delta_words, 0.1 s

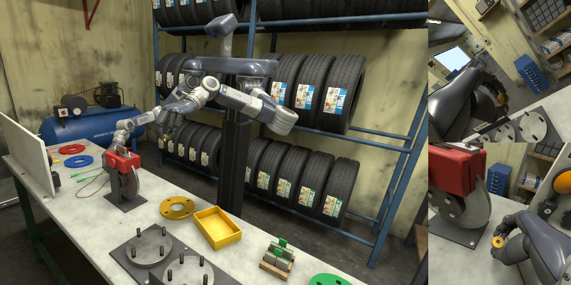R -433 505 931, 30 90 -31, -61 -7 -79, 19, tips 15 30 124, 24 63 125, 6 64 125, -10 43 56, -22 42 51. L -144 229 666, -27 90 -33, 53 43 73, 19, tips 15 -30 124, 24 -64 126, 6 -63 125, -10 -43 56, -22 -42 51. Base. Camera 1379, 2 34 94, 100 -5 0

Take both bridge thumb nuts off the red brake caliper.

R right 5 down 37 away 1 tipaway 1 tipright 4 close 15t500512497i499496499m500494498r500500500l501499500 L right 6 up 2 near 5 tipnear 2 tipright 1 close 15t502486496i499508498m500506498r500500500l500500500 B500500500
